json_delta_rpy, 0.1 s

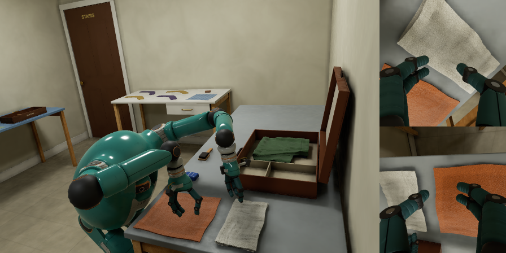R 461 -165 907, 18 0 -98, -98 -9 -18, 46, tips 0 -32 145, 12 31 146, -12 31 147. L 584 6 892, 17 -7 -98, 66 -73 17, 47, tips 0 33 145, 12 -31 146, -12 -31 146. Base. Camera 916 -888 1506, -47 82 -31, 88 46 -10

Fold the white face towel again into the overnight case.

{"right": {"position": {"x": -6.7, "y": -1.8, "z": 1.8}, "rotation": {"roll": -0.3, "pitch": 1.0, "yaw": 0.0}}, "left": {"position": {"x": 3.3, "y": -4.2, "z": 1.3}, "rotation": {"roll": 0.6, "pitch": 0.9, "yaw": -3.7}}}
